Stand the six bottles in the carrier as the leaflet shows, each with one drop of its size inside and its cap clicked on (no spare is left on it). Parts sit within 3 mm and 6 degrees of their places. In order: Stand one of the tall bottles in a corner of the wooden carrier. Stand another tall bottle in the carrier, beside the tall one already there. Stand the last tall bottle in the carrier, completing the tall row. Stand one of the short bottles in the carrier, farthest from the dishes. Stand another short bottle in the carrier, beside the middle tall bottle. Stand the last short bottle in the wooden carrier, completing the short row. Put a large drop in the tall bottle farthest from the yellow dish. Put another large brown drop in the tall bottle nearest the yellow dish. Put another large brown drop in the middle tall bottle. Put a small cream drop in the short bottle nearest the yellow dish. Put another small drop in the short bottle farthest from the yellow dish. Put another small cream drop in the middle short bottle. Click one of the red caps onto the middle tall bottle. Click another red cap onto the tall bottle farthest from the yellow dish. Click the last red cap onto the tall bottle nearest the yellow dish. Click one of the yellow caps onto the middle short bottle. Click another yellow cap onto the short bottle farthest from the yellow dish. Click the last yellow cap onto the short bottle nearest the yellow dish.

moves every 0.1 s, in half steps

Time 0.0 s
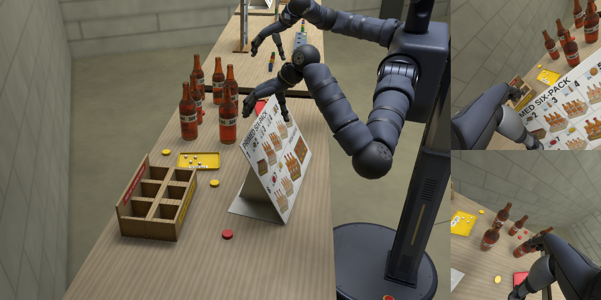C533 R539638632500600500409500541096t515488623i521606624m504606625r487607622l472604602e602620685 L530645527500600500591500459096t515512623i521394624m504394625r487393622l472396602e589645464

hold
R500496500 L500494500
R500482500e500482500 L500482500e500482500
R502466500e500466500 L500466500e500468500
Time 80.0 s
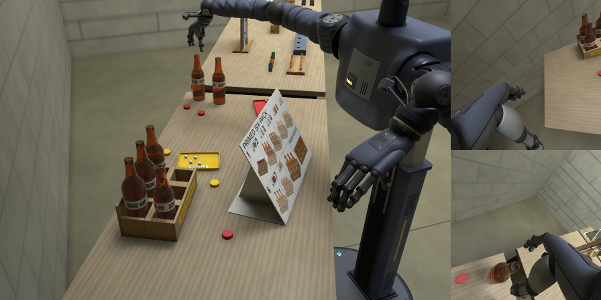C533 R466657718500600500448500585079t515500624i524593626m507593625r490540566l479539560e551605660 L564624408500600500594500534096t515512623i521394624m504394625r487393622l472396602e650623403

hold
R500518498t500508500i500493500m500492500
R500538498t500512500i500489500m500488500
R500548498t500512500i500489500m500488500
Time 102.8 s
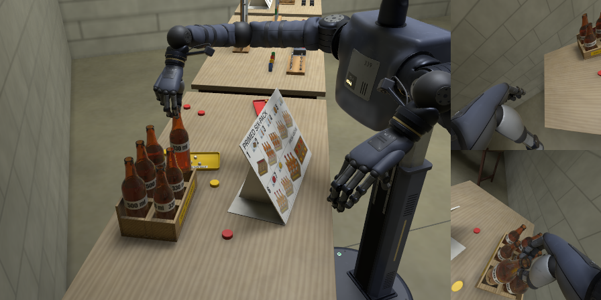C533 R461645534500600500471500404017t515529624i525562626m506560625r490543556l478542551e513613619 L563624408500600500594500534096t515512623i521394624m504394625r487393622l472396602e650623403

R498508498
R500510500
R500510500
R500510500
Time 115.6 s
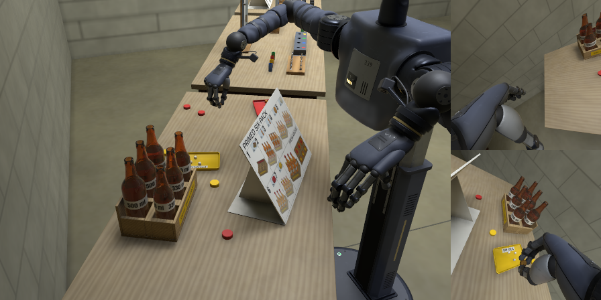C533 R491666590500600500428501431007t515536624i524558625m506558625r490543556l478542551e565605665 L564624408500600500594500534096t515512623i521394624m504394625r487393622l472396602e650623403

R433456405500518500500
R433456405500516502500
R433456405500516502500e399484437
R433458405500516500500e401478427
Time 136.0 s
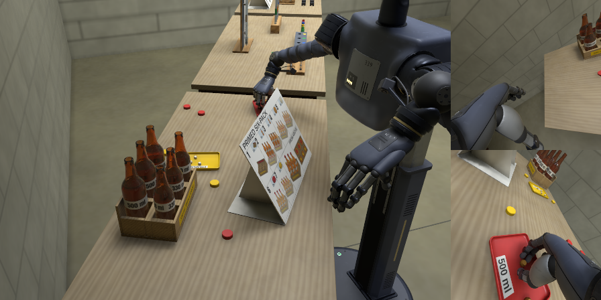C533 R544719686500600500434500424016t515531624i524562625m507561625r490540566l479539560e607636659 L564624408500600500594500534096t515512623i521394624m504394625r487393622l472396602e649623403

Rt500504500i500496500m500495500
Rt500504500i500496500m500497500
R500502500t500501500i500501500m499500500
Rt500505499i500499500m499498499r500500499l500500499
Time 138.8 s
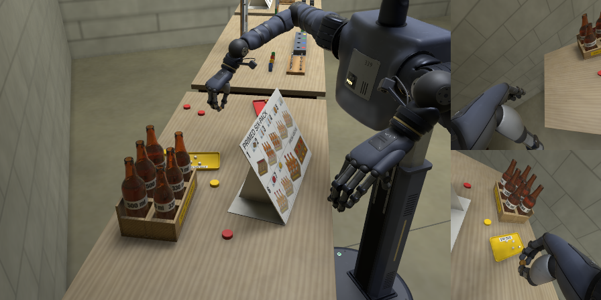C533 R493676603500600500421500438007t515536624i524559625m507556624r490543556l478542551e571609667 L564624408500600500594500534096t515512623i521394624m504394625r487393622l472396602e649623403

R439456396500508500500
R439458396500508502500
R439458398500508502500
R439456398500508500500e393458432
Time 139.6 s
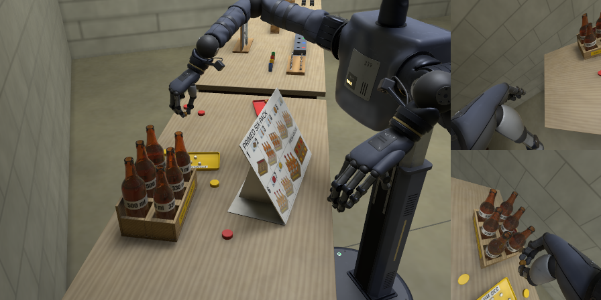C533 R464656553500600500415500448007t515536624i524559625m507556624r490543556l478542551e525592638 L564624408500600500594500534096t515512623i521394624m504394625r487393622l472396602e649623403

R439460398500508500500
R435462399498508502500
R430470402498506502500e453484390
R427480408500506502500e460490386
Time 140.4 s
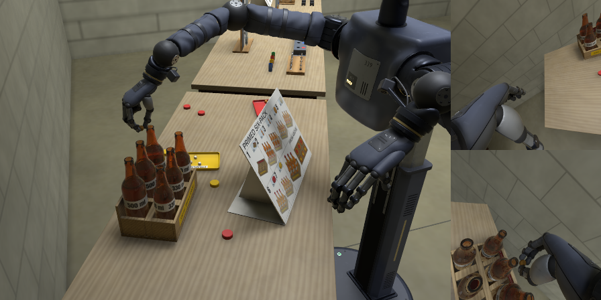C533 R436648517501600500410501456007t515536624i524559625m507556624r490543556l478542551e507590593 L563624408500600500594500534096t515512623i521394624m504394625r487393622l472396602e649623403

R485500493
hold
hold
hold
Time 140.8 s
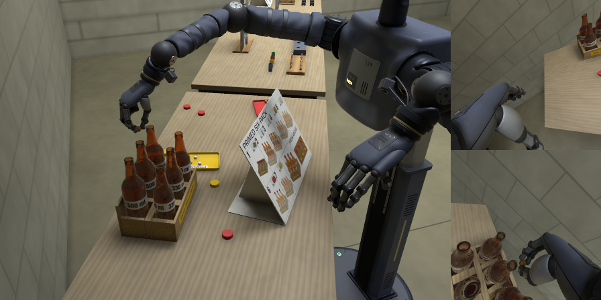C533 R435648517500600500410500456007t515536624i524559625m507556624r490543556l478542551e507591591 L564624408500600500594500534096t515512623i521394624m504394625r487393622l472396602e649623403

hold
hold
R498500502
hold
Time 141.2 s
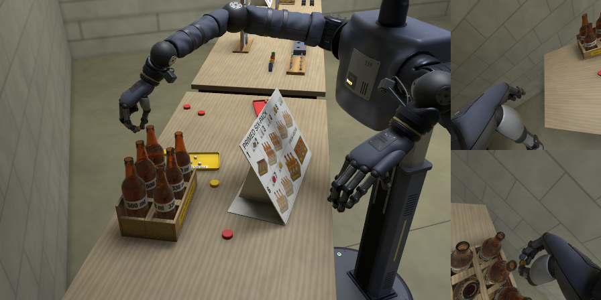C533 R435648517500600500410500456007t515536624i524559625m507556624r490543556l478542551e507591591 L564624408500600500594500534096t515512623i521394624m504394625r487393622l472396602e649623403

hold
hold
R500512498
R503524496
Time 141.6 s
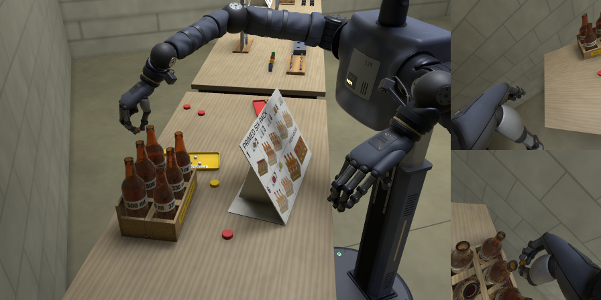C533 R435650517500600500410500456007t515536624i524559625m507556624r490543556l478542551e507591590 L564624408500600500594500534096t515512623i521394624m504394625r487393622l472396602e649623403

R503532496
R503534496
R501528496
R500516498
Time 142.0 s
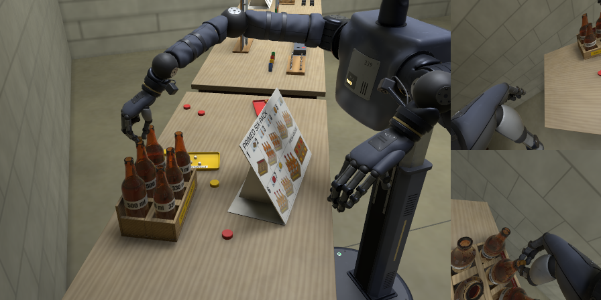C533 R435656516500600500410500456007t515536624i524559625m507556624r490543556l478542551e506595590 L564624408500600500594500534096t515512623i521394624m504394625r487393622l472396602e649623403

hold
hold
hold
hold
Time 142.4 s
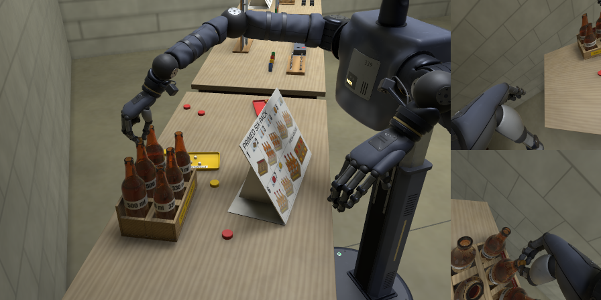C533 R435656516500600500410500456007t515536624i524559625m507556624r490543556l478542551e506595590 L564624408500600500594500534096t515512623i521394624m504394625r487393622l472396602e649623403

Rt500506498i499496498m499497499
R500498500t500502500i500499500m500499500
Rt500499500i500501500m500501500
Rt500498500i500502500m501502500
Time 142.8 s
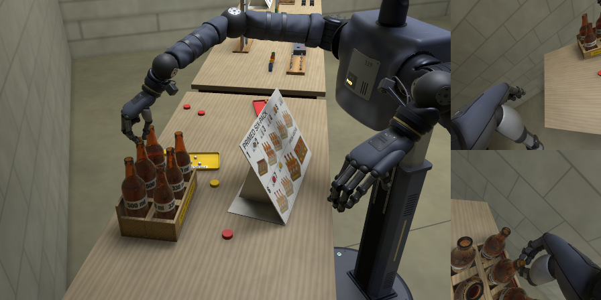C533 R435656516500600500410500456010t515534624i524560625m506557625r490543556l478542551e506595590 L564624408500600500594500534096t515512623i521394624m504394625r487393622l472396602e649623403

R502494502t500497500i500503500m500503500
R502488509i500503500m500503500
R507478528500502500500m500504500r500499502l500499501e505478527
R514470550500504500500t500499500m500504500r500499504l500498504
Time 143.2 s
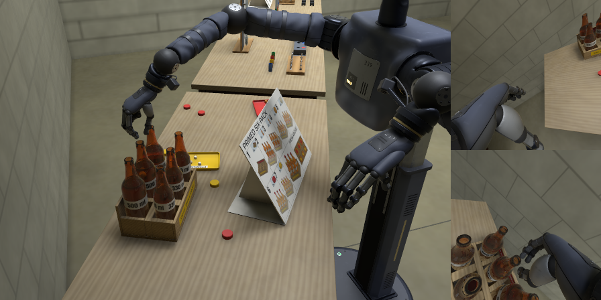C533 R436653520500600500410500457016t515532624i524563625m507562625r490542557l478541551e507592593 L563624408500600500594500534096t515512623i521394624m504394625r487393622l472396602e649624403

R523468576500506500500t500498500l501497504
R527470597500506500500r500499506l501499505
R529482608500506498500e531484600
R530500606500506498500r500499505l500500503e534494595
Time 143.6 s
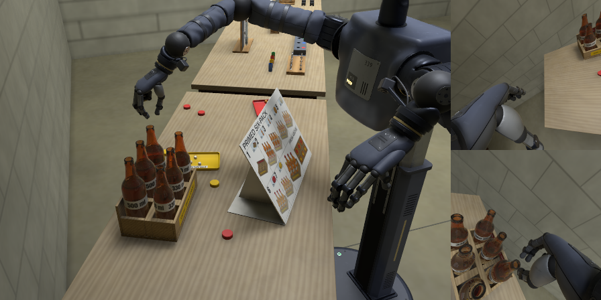C533 R442648542500600500408500462019t515530624i524563625m507564625r490541564l479540557e512588613 L564624408500600500594500534096t515512623i521394624m504394625r487393622l472396602e649624403

R532526596500506498500r500500502e534508584
R532552584500508500500r500500502l500500502
R536574573500508500500
R540588565500506498500
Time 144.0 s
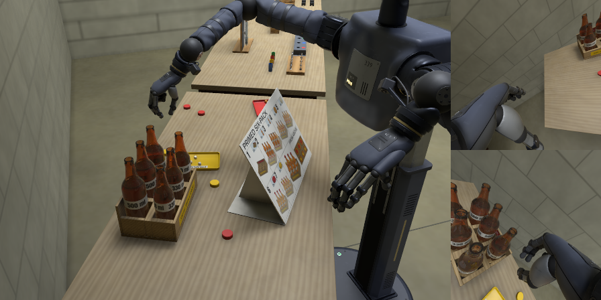C533 R449658558499600500406499466019t515530624i524563625m507564625r490540566l478539559e519592630 L564624408500600500594500534096t515512623i521394624m504394625r487393622l472396602e649623403

R543594560500506498500
R543596558500508500500e527530540
R543596558500508500500
R542594555500506500500
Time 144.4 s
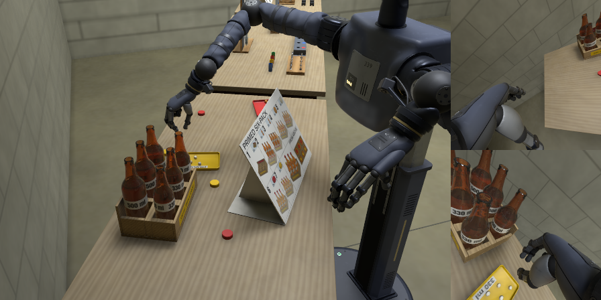C533 R460682572500600500404500472019t515530624i524563625m507564625r490540566l478539559e525600639 L564624408500600500594500534096t515512623i521394624m504394625r487393622l472396602e649624403

R542594555500506500500
R540594555500506500500
R534588546500506500500
R526576534e504528501
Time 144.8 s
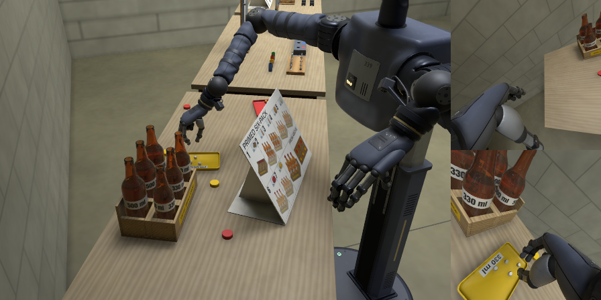C533 R468702583500600500403500476019t515530624i524563625m507564625r490540566l478539559e530609645 L564624408500600500594500534096t515512623i521394624m504394625r487393622l472396602e649623403

R514554519500502500500
R507534507
R502516502
R500504500
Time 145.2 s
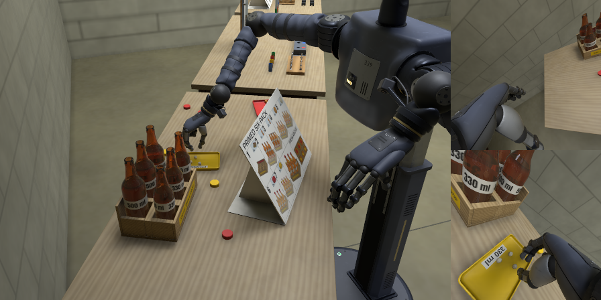C533 R469709585500600500403500476019t515530624i524563625m507564625r490540566l478539559e530612644 L564624408500600500594500534096t515512623i521394624m504394625r487393622l472396602e649624403

hold
hold
hold
hold
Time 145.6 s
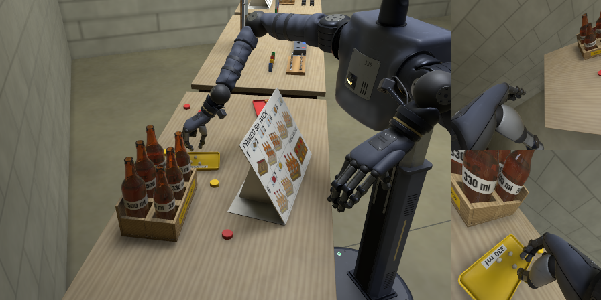C533 R469709585500600500403500477019t515530624i524563625m507564625r490540566l478539559e530612644 L564624408500600500594500534096t515512623i521394624m504394625r487393622l472396602e649623403

Rt500499501i500502501
Rt500492502i499510503m499494496
Rt500478503i498524503m498483481
Rt500467500i494533499m499480463
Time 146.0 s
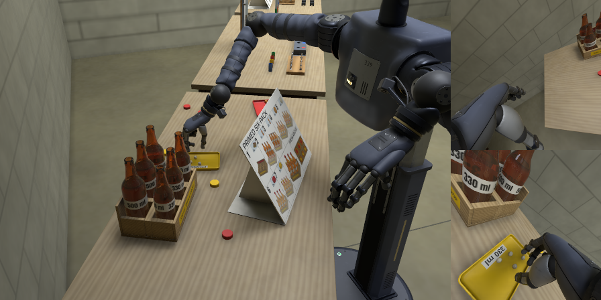C533 R469709585500600500403500476037t515515627i522582629m504550611r490540566l478539559e530612644 L564624408500600500594500534096t515512623i521394624m504394625r487393622l472396602e649623403

Rt500468497i495530496m502487461
Rt500479496i494517496m501498473
Rm500501487
hold
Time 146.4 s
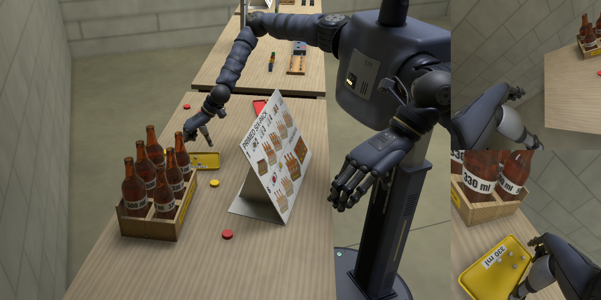C533 R469709585500600500403500476071t515488623i516605624m506543575r490540566l478539559e530612644 L564624408500600500594500534096t515512623i521394624m504394625r487393622l472396602e649623403

hold
R500504500t500505501i499496501
R500508500t501514501i500485501
R500512500t501516499i500483497
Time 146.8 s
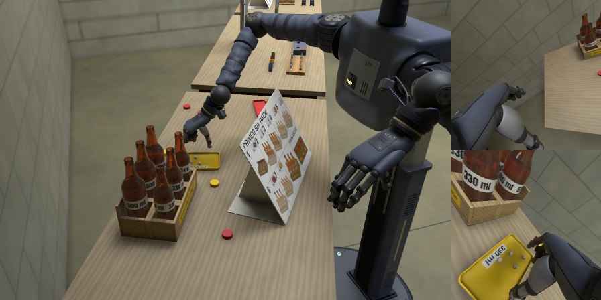C533 R469710585500600500403500477056t515498624i515594625m506543574r490540566l478539559e530612644 L564624408500600500594500534096t515512623i521394624m504394625r487393622l472396602e649623403

R498514502t500513495i500487493
R498516502t500511488i501487483
R500518500t500511485i501489487
R500518500t501511488i501490492
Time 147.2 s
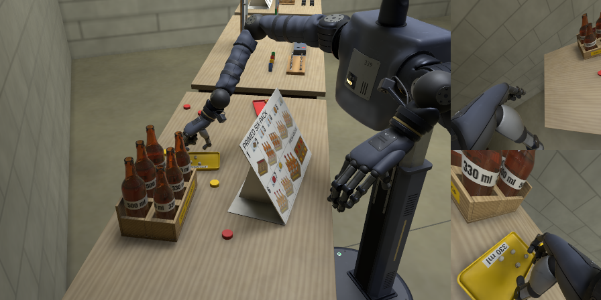C533 R469714585500600500403500476030t516514610i516576609m506543574r490540566l478539559e529614643 L564624408500600500594500534096t515512623i521394624m504394625r487393622l472396602e649623403

R498516502t501512494i501491498
R498516502t501509498i501494500
R498516502t501509499i501495500
R500518500t500498499i501497499
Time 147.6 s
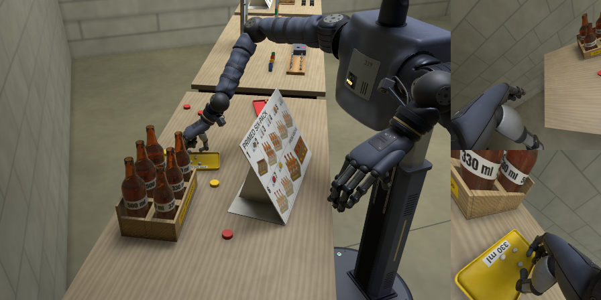C533 R469717585500600500403500476014t517526606i517568608m506543574r490540566l478539559e528616641 L564624408500600500594500534096t515512623i521394624m504394625r487393622l472396602e649623403

R500518500t500505497i501490495m500500498r500500498l501500498
R500522502t500501500i500498500m500501500r499500500l501500500
R500526502
R500524500t500501500i500499501m500500501
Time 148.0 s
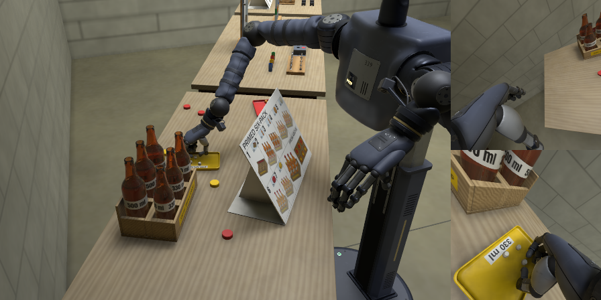C533 R468723586500600500403500476012t517527606i518565607m506544574r490540566l479539559e527619640 L564624408500600500594500534096t515512623i521394624m504394625r487393622l472396602e649623403

R500520500t500501501i499501501
hold
R500502500
Ri500503501
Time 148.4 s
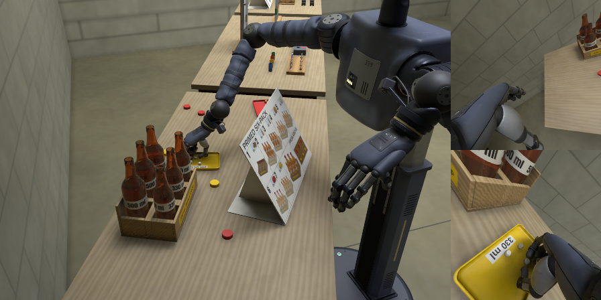C533 R469724586500600500403499477010t517529606i518564607m506543574r490540566l479539559e527621639 L564624408500600500594500534096t515512623i521394624m504394625r487393622l472396602e649623403

Rt501499500
Rt501504500i500497501
Ri500496501
R500502500t500504500i500496500
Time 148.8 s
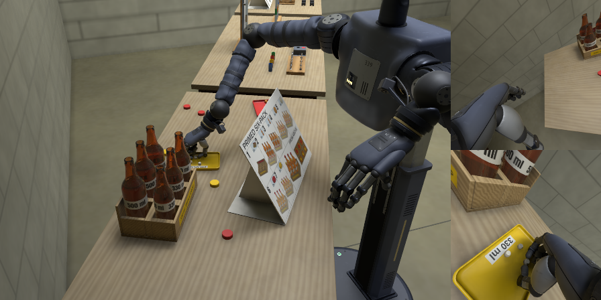C533 R468724585499600499403499477006t518532606i518562608m506543574r490540566l479539559e527621639 L564624408500600500594500534096t515512623i521394624m504394625r487393622l472396602e649624403

Rt500503500i501495500
hold
Rt500502500i500496500
Rt500499499i500500499
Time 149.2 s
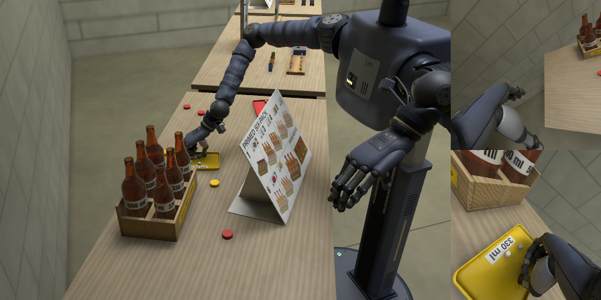C533 R468724585499600499403499477002t518534607i518559608m506543574r490540566l479539559e527621639 L564624408500600500594500534096t515512623i521394624m504394625r487393622l472396602e649623403

Rt500501498i500498498m500500498r500500498l500500499
Rt501504498i501496498m500500497r500500497l500500497
Rt501504498m500500497
Rt501505498i501495499m500500497r500500497l501500497
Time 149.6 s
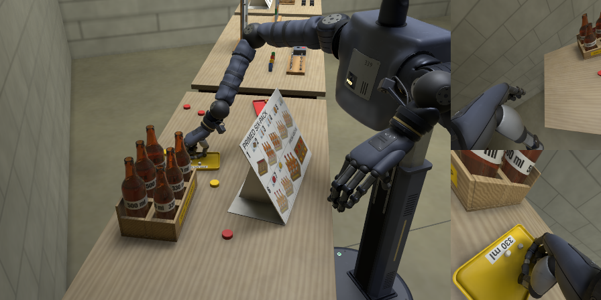C533 R468724586500600500403500477002t518534605i519558606m506543571r490540563l479540557e527621639 L564624408500600500594500534096t515512623i521394624m504394625r487393622l472396602e649623403

R502498500t500505498m500500497r500500497
R500494500m500500497l501501498
R500484500t500503499i500496499m500500497r500501497l500500498e498486502
R500466500t500501500i500498499m500500497l500500498
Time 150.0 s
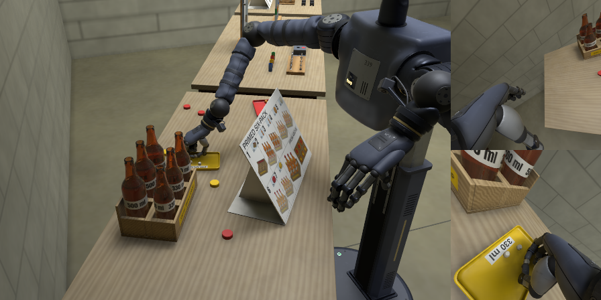C533 R469722585500600500403500476001t518534606i518558608m506543567r490541560l479540554e527620639 L563624408500600500594500534096t515512623i521394624m504394625r487393622l472396602e649623403

R498452498500502500500m500501498l500501499
R498436487500506498500r500501499
R499422475500508498500m500501501r500501500
R495412462500510500500t500502499m500500501e496462501
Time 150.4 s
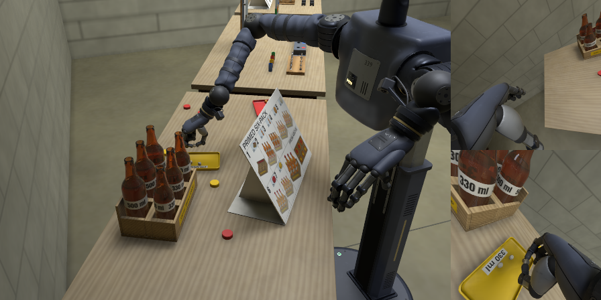C533 R468706582500600500402500481002t518534606i519558608m506544566r490542559l478541553e528613642 L564624408500600500594500534096t515512623i521394624m504394625r487393622l472396602e649623403

R493406452500514500500t500503499i500496499e486462489
R494404448502516498500i501496498m500500499r500501499
R495402446502516498500t501504498m500501498r500501498l500500499
R495402446500516500500t501505498i501495497m500501498r500501498
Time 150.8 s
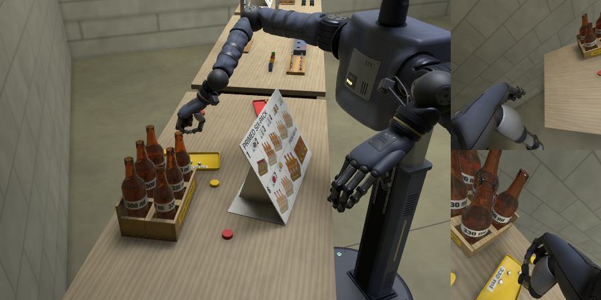C533 R467684570500600500400500493002t518534606i519557607m506545565r490542558l478541552e525605639 L564624408500600500594500534096t515512623i521394624m504394625r487393622l472396602e649623403

R493404444500516500500t501506497m500500498r500501498l500501498
R492408439500516500500e468462455
R489414433500516500500i501494498m500500499e464458444
R487424424500518498500t500505499i501495498
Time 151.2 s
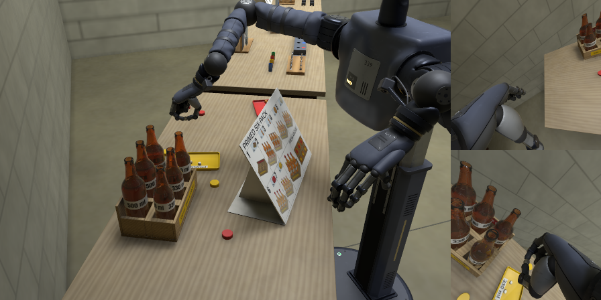C533 R465667558499600500400500504002t518535605i519557607m506545563r490543556l478542551e519597630 L564624408500600500594500534096t515512623i521394624m504394625r487393622l472396602e649623403

R486432416500516498500t500504499
R488444418500514500500t500502500i500497499m500500501l500499501
R490456429500512500500m500500502r500499501
R494472450500508500500r500499502l501499502
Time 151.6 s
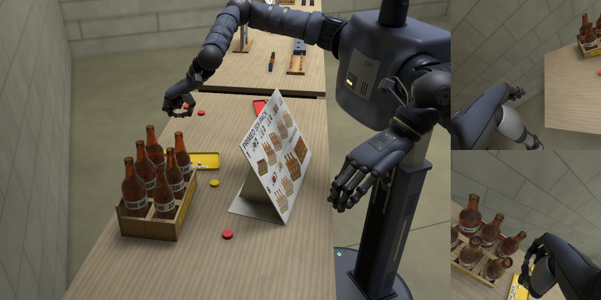C533 R462653539500600500401500516003t517534607i518557608m506545564r490543557l478541552e511592613 L564624408500600500594500534096t515512623i521394624m504394625r487393622l472396602e649623403

R496484471500506500500m500499502e491486465
R498494487r500499502
Rl500500501
Rm500500501
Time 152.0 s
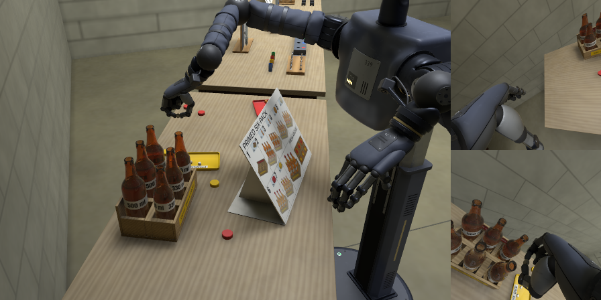C533 R462652536500600500402500519002t517534607i518557608m506544566r490541559l478541553e510590609 L564624408500600500594500534096t515512623i521394624m504394625r487393622l472396602e649623403

R500500502
R500502500
R500510500
R498522500
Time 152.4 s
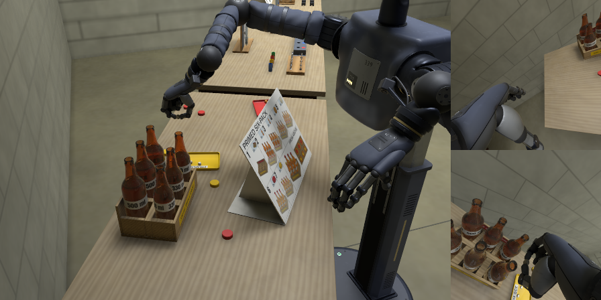C533 R462654536500600500402501518002t517534607i518557608m506544566r490541559l478541554e510591609 L564624408500600500594500534096t515512623i521394624m504394625r487393622l472396602e649624403

R496536497
R497546495
R497544495
R498536498
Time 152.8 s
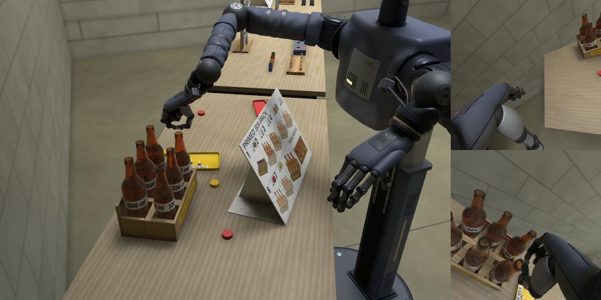C533 R461663535501600500402501518002t517534607i518557608m506544566r490541559l478541554e509595607 L563624408500600500594500534096t515512623i521394624m504394625r487393622l472396602e649623403

R500524500500500502500
R500512500
R500504500
hold
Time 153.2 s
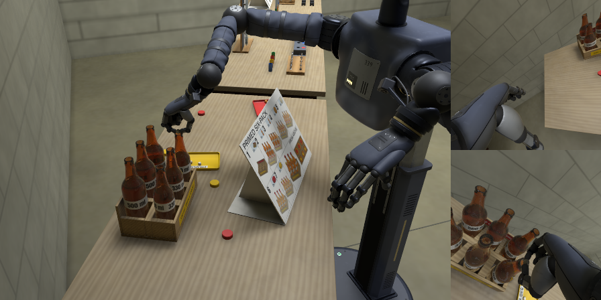C533 R461665535500600500402500518002t517534607i518557608m506544566r490541559l478541554e508597606 L564624408500600500594500534096t515512623i521394624m504394625r487393622l472396602e649623403

hold
Rt501502499i501498498
Rt500501500i500499500
Rt500499500i500501500
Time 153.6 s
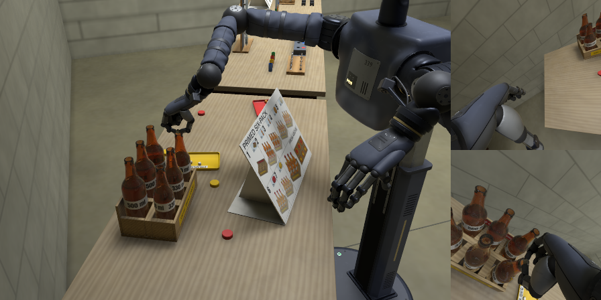C533 R461665535500600500402500518003t518533607i518558608m506544566r490541559l478541554e508597606 L564624408500600500594500534096t515512623i521394624m504394625r487393622l472396602e649623403

R502496502t500498500i500502500
R502492500t500496501i500503500
R500486500t500495500i499504500e501484496
R500474502i499506500m500500503r500500502l500499502e502482500
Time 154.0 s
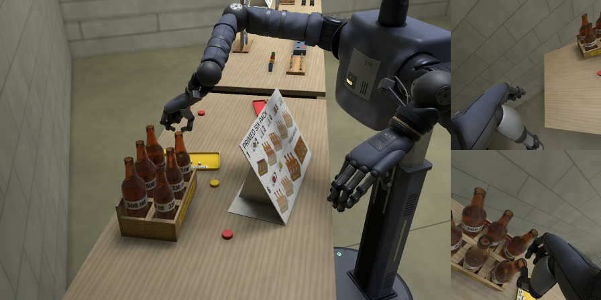C533 R461663536500600500402500518010t518528607i518562608m506544567r490541559l478541554e509595607 L564624408500600500594500534096t515512623i521394624m504394625r487393622l472396602e649624403

R501464506500498500500t500499499m500500505r500498503l500499504e505484513
R505474524500494500500m500500506r500498503e510488531
R508494542500492500500r500499503l501499503
R510524561500486500500l500500502
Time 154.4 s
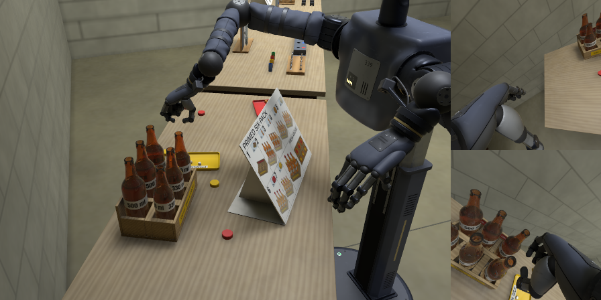C533 R462659542499600500401499513012t518528606i517566608m506544573r490539564l479539558e511593613 L564624408500600500594500534096t515512623i521394624m504394625r487393622l472396602e649623403

R514554574500482498500m500500501r500500502l500500501
R516574575500482500500m500500501l500500501
R519586567500480500500r500501502e530532561
R523592560500480500500
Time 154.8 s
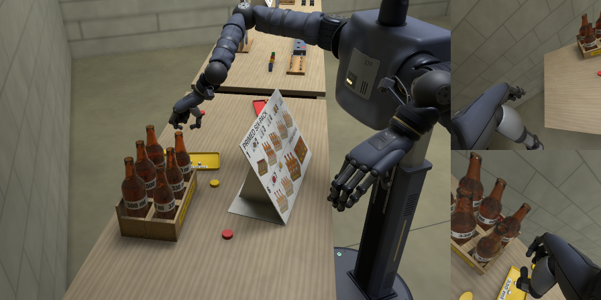C533 R466676558500600500400500498012t518528606i517566608m506544574r490540566l478539559e517600628 L564624408500600500594500534096t515512623i521394624m504394625r487393622l472396602e649623403

R526596554500480500500
R526598552500480500500
R524596552498480500500
R521588547498482500500e520528522
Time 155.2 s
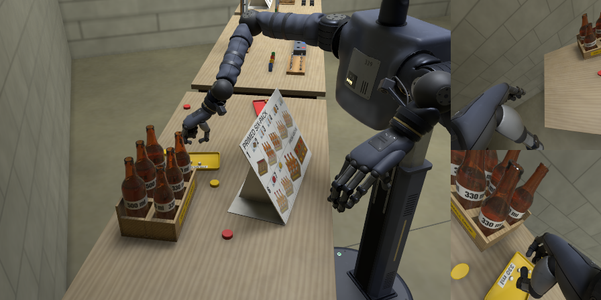C533 R472698569500600500402500483012t518528606i517566608m506544574r490540566l478539559e524609637 L564624408500600500594500534096t515512623i521394624m504394625r487393622l472396602e649624403

R517576538500486500500e512520513
R511554525500492500500
R507532514500496500500
R503514507
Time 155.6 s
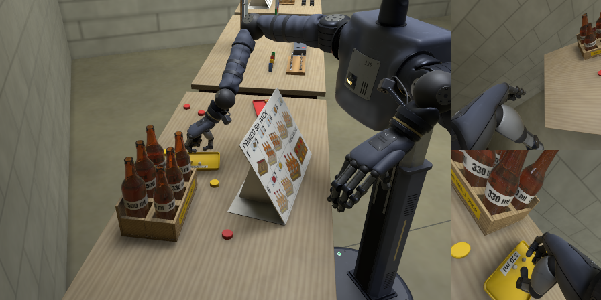C533 R474709574500600500403500477012t518528606i517566608m506544574r490540566l478539559e526613639 L564624408500600500594500534096t515512623i521394624m504394625r487393622l472396602e649623403

hold
hold
hold
hold
